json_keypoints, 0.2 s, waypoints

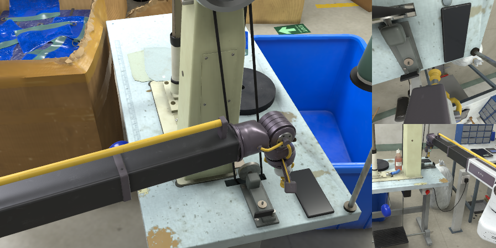R 822 -595 839, 15 -21 -97, 75 -61 24, 40. Camera 110 -756 1690, 62 39 -69, 53 -85 0
{"arm": {"points": [804.0, -570.0, 955.3, 799.2, -576.4, 831.9, 844.2, -613.2, 846.5]}}

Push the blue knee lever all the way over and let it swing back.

{"arm": {"points": [714.8, -472.9, 947.9, 725.5, -503.6, 828.6, 763.4, -540.8, 856.6]}}
